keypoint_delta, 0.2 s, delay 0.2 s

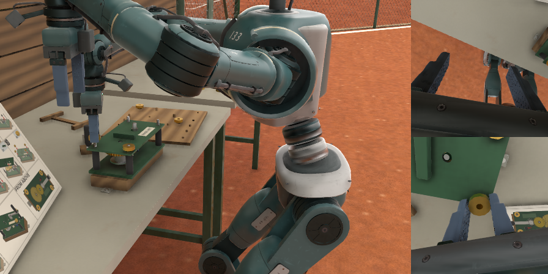R -268 428 1136, 0 100 1, 16 1 -99, 28. L -240 242 859, 0 100 0, 6 0 100, 80. Base. Camera 559, 1 35 94, 100 -2 0

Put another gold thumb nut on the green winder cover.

R500504500502501490499501509 B500500500
